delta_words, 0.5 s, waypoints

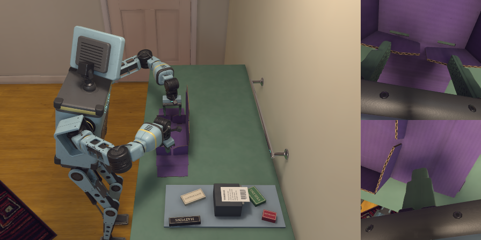R -79 1330 1349, 10 99 13, 57 5 -82, 0. L -60 1349 1688, 0 100 -8, -100 0 -2, 82. Base. Camera 1435, -1 64 77, 100 1 0

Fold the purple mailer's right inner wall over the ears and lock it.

R right 31 down 27 near 100 tipnear 6 cw 19 tipleft 4 open 1 L left 3 down 14 away 1 tipaway 0 open 2 B500499500
